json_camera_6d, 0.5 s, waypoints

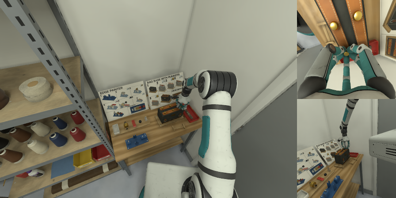R 275 64 997, 0 67 74, 79 -45 41, 14, tips 0 -15 146, 14 -5 145, 9 12 146, -8 12 146, -14 -5 145. Base. Camera 953, 0 -67 -75
{"arm": {"position": [0.275, 0.064, 0.997], "rotation": [-0.613, -0.588, 0.527, 0.790, -0.455, 0.411], "gripper": 0.014, "thumb": [0.000, -0.015, 0.146], "index": [0.014, -0.005, 0.145], "middle": [0.009, 0.012, 0.146], "ring": [-0.008, 0.012, 0.146], "little": [-0.014, -0.005, 0.145]}, "base": [0.000, 0.000, 0.000]}

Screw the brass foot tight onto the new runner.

{"arm": {"position": [0.274, 0.064, 0.997], "rotation": [0.374, -0.691, 0.618, 0.928, 0.279, -0.248], "gripper": 0.000, "thumb": [0.000, -0.011, 0.143], "index": [0.009, -0.003, 0.142], "middle": [0.004, 0.007, 0.142], "ring": [-0.005, 0.006, 0.142], "little": [-0.010, -0.005, 0.143]}, "base": [0.000, 0.000, 0.000]}
